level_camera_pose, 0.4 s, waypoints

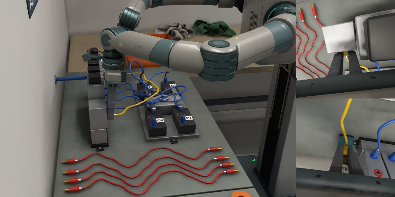R -171 643 1362, -39 92 -6, 16 0 -99, 13. L -128 638 1050, -9 99 -12, -14 11 98, 13. Base. Camera 1583, 0 48 88, 100 0 0
R457661591461592494516500401013 L468660513491599488486511598013 B500500500

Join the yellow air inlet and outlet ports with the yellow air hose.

R453661590457590493516500401000 L469659513492599488486510599000 B499500500
